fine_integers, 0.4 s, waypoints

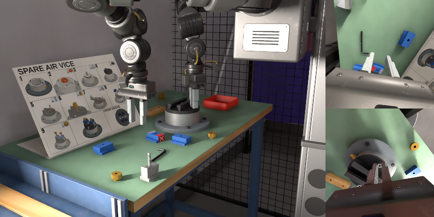R 334 -24 90, 0 0 -100, -74 68 0, 12. L 396 270 107, 1 0 -100, 99 -10 1, 32. Base. Camera -156 1120 427, 46 -84 -27, -88 -47 -2
33442,-2368,8977,-12656,28743,66,1192,39574,26991,10715,23303,21042,86,3248,0,0,0

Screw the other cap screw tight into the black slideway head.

33397,-2435,8964,-12791,28701,26,2692,39573,26939,10693,23300,21039,18,3248,1,-1,12
